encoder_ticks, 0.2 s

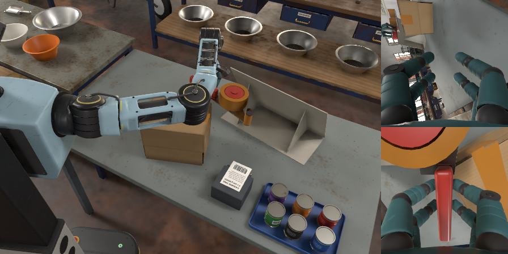R joints 70 74 -63 77 83 -96 -145, 473 -519 1035, 0 0 -100, -83 56 0, 15, tips 18 -15 131, 19 16 130, -19 16 130, -19 -15 131. L joints 49 63 -78 85 149 -59 -107, 445 183 923, 0 -90 -43, 0 43 -90, 29, tips 18 23 131, 19 -23 131, -19 -23 131, -19 23 131. Torso joints 763. Base. Camera -482 -570 1839, 68 9 -73, 11 -99 -1
2845,2894,1327,2920,2992,958,398,15,18,-15,131,19,16,130,-19,16,130,-19,-15,131,2607,2769,1158,3020,3738,1381,832,29,18,23,131,19,-23,131,-19,-23,131,-19,23,131,763,0,0,2048

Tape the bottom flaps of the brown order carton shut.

2847,2891,1326,2922,2986,951,402,0,19,6,120,19,-15,112,-19,-17,110,-19,21,108,2607,2770,1158,3020,3738,1381,832,30,18,23,131,19,-23,131,-19,-23,131,-19,23,131,763,-2,-3,2125
